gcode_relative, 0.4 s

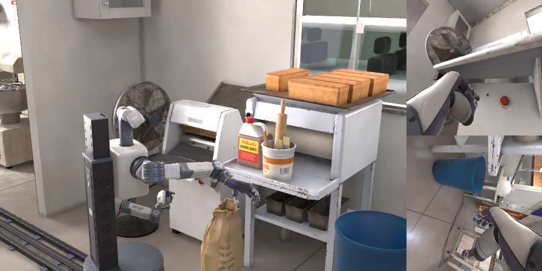R 363 -685 796, -14 -79 -60, 99 -10 -10, 76, tips 15 2 124, 21 92 126, 4 92 126, -12 92 121, -28 93 108. L 434 221 498, 93 33 -14, 8 -58 -81, 0, tips 21 -44 80, 18 -45 124, 6 -43 75, -10 -40 66, -22 -39 60. Base. Camera -848 -2359 1740, 48 83 -28, 86 -50 0

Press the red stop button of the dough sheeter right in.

T1 G91 G1 X0.0 Y0.0 Z0.0 A0.0 B0.0 C0.0 S75.7
T2 G91 G1 X0.0 Y0.0 Z0.0 A0.0 B0.0 C0.0 S12.1
T2 M100 (thumb) -3.5 17.8 38.2
T2 M100 (index) -1.7 -33.3 5.2
T2 M100 (middle) -1.9 -11.4 31.8
T2 M100 (ring) -0.8 -2.5 25.9
T2 M100 (little) 1.0 2.0 14.1
